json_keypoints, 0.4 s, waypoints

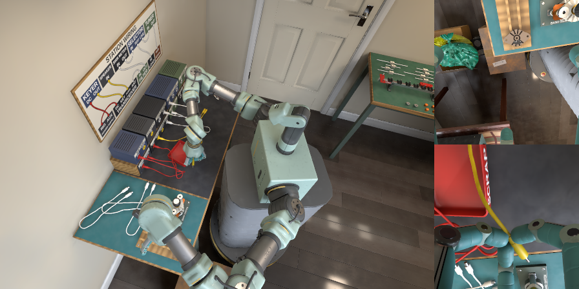R 377 -137 97, 8 -3 -100, -46 89 -6, 5, tips 0 -7 131, 12 7 132, -9 4 130. L 458 282 310, 0 0 -100, 0 -100 0, 142, tips 0 82 147, 71 -41 147, -71 -41 147. Base. Camera 352 508 1190, -8 -55 -83, -100 6 5
{"right": {"points": [367.6, -133.9, 216.7, 383.0, -148.4, 98.0, 371.8, -126.6, 96.4], "thumb": [0.0, -6.9, 131.3], "index": [11.8, 7.3, 132.4], "middle": [-9.2, 4.0, 130.4]}, "left": {"points": [458.0, 282.4, 429.7, 457.8, 201.2, 309.9, 457.7, 363.3, 309.6], "thumb": [0.0, 82.0, 146.6], "index": [71.1, -41.0, 146.5], "middle": [-71.1, -41.0, 146.5]}, "base": [0.0, 0.0, 0.000]}

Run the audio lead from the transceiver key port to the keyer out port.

{"right": {"points": [405.9, -144.1, 228.0, 421.0, -160.8, 109.8, 425.7, -141.4, 109.3], "thumb": [0.0, -4.8, 130.0], "index": [5.9, 3.4, 128.5], "middle": [-5.3, 3.1, 128.4]}, "left": {"points": [458.2, 281.7, 430.1, 458.0, 200.4, 310.3, 457.8, 362.5, 310.0]}, "base": [-0.3, 0.0, 0.000]}
